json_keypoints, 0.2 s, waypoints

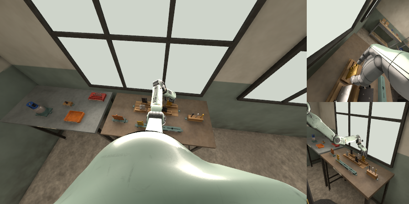R 649 -286 957, 0 0 -100, -31 -95 0, 32, tips 19 21 149, 20 91 150, 8 52 90, -14 48 80. Base. Camera 100 -14 1795, 55 -11 -83, -19 -98 0
{"arm": {"points": [649.1, -286.1, 1077.2, 656.9, -261.5, 957.2, 640.9, -311.0, 957.2], "thumb": [19.2, 20.7, 148.6], "index": [19.6, 91.3, 149.8], "middle": [7.9, 52.4, 89.7], "ring": [-13.5, 48.4, 79.7]}, "base": [0.0, 0.0, 0.000]}

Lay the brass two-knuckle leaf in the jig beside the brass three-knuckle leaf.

{"arm": {"points": [648.8, -285.6, 1077.1, 655.2, -265.6, 957.0, 642.3, -306.9, 957.2], "thumb": [19.3, 27.5, 148.6], "index": [19.6, 86.3, 149.8], "middle": [7.8, 52.6, 89.3], "ring": [-13.8, 48.4, 80.0]}, "base": [0.0, 0.0, 0.001]}
